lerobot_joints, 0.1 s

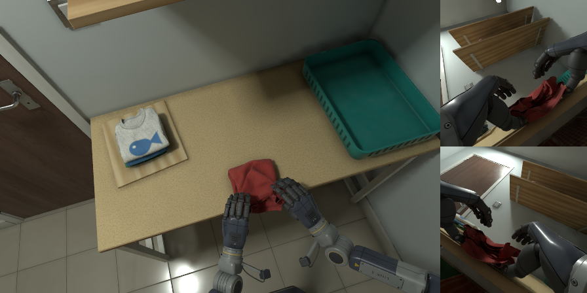R joints 66 35 -120 86 -116 -41 150, 534 -54 849, 84 40 -37, 34 16 93, 64, tips 15 8 124, 21 86 125, 4 86 126, -13 85 122, -27 86 110. L joints 66 36 -121 85 -116 -42 151, 533 55 846, 83 -41 -37, -34 16 -93, 56, tips 15 -11 124, 21 -82 125, 4 -82 125, -12 -82 122, -28 -83 109. Torso joints 530. Base. Camera 312 120 1687, 46 -4 -88, -26 -96 -9
{"right_j1.pos": 66.4, "right_j2.pos": 35.4, "right_j3.pos": -119.8, "right_j4.pos": 85.6, "right_j5.pos": -116.4, "right_j6.pos": -40.9, "right_j7.pos": 149.7, "right_grip.pos": 66, "right_thumb_x.pos": 15.0, "right_thumb_y.pos": 7.5, "right_thumb_z.pos": 124.4, "right_index_x.pos": 20.6, "right_index_y.pos": 86.0, "right_index_z.pos": 125.5, "right_middle_x.pos": 4.2, "right_middle_y.pos": 86.0, "right_middle_z.pos": 125.5, "right_ring_x.pos": -12.5, "right_ring_y.pos": 84.6, "right_ring_z.pos": 121.6, "right_little_x.pos": -27.3, "right_little_y.pos": 85.8, "right_little_z.pos": 109.5, "left_j1.pos": 65.7, "left_j2.pos": 36.4, "left_j3.pos": -120.5, "left_j4.pos": 85.0, "left_j5.pos": -116.3, "left_j6.pos": -42.0, "left_j7.pos": 151.0, "left_grip.pos": 58, "left_thumb_x.pos": 14.8, "left_thumb_y.pos": -11.0, "left_thumb_z.pos": 124.4, "left_index_x.pos": 20.9, "left_index_y.pos": -81.6, "left_index_z.pos": 125.4, "left_middle_x.pos": 4.2, "left_middle_y.pos": -81.7, "left_middle_z.pos": 125.3, "left_ring_x.pos": -12.4, "left_ring_y.pos": -81.5, "left_ring_z.pos": 121.5, "left_little_x.pos": -27.6, "left_little_y.pos": -83.0, "left_little_z.pos": 109.2, "t1.pos": 529.7, "forward.pos": 0.0, "left.pos": 0.0, "turn_left.pos": 0.0}

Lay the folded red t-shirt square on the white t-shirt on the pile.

{"right_j1.pos": 66.0, "right_j2.pos": 35.3, "right_j3.pos": -119.6, "right_j4.pos": 85.1, "right_j5.pos": -116.5, "right_j6.pos": -41.2, "right_j7.pos": 150.0, "right_grip.pos": 58, "right_thumb_x.pos": 15.0, "right_thumb_y.pos": 11.5, "right_thumb_z.pos": 124.4, "right_index_x.pos": 20.6, "right_index_y.pos": 81.0, "right_index_z.pos": 125.5, "right_middle_x.pos": 4.2, "right_middle_y.pos": 81.0, "right_middle_z.pos": 125.5, "right_ring_x.pos": -12.5, "right_ring_y.pos": 79.6, "right_ring_z.pos": 121.6, "right_little_x.pos": -27.3, "right_little_y.pos": 81.8, "right_little_z.pos": 109.5, "left_j1.pos": 65.3, "left_j2.pos": 36.4, "left_j3.pos": -120.3, "left_j4.pos": 84.5, "left_j5.pos": -116.4, "left_j6.pos": -42.3, "left_j7.pos": 151.4, "left_grip.pos": 50, "left_thumb_x.pos": 14.8, "left_thumb_y.pos": -15.0, "left_thumb_z.pos": 124.4, "left_index_x.pos": 20.9, "left_index_y.pos": -76.6, "left_index_z.pos": 125.4, "left_middle_x.pos": 4.2, "left_middle_y.pos": -76.7, "left_middle_z.pos": 125.3, "left_ring_x.pos": -12.4, "left_ring_y.pos": -76.5, "left_ring_z.pos": 121.5, "left_little_x.pos": -27.6, "left_little_y.pos": -79.0, "left_little_z.pos": 109.2, "t1.pos": 529.7, "forward.pos": 0.2, "left.pos": 0.0, "turn_left.pos": 0.0}
